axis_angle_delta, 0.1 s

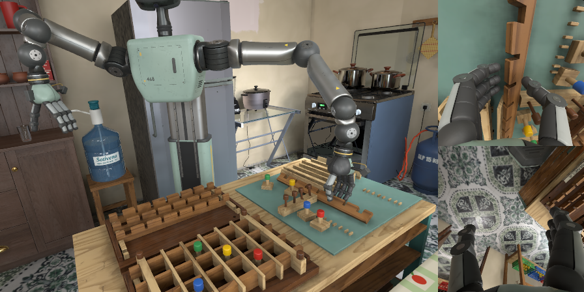R 484 -268 350, 0 0 -100, 0 100 0, 126, tips 0 -75 145, 23 74 147, 0 74 147, -23 74 147. L 298 689 46, 11 -10 -99, 70 -69 15, 37, tips 0 28 145, 23 -27 147, 0 -27 147, -23 -27 147. Base. Camera 1210 512 542, -92 -24 -32, -23 97 -6

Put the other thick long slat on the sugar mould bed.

right position: 0.1 0.0 0.0; rotation: 0.85 0.52 0.04 0.1; index: 0.0 0.0 0.0; middle: 0.0 0.0 0.0; ring: 0.0 0.0 0.0
left position: 0.5 -0.5 -1.0; thumb: 0.0 0.0 0.0; index: 0.0 0.1 0.0; middle: 0.0 0.0 0.0; ring: 0.0 0.1 0.0
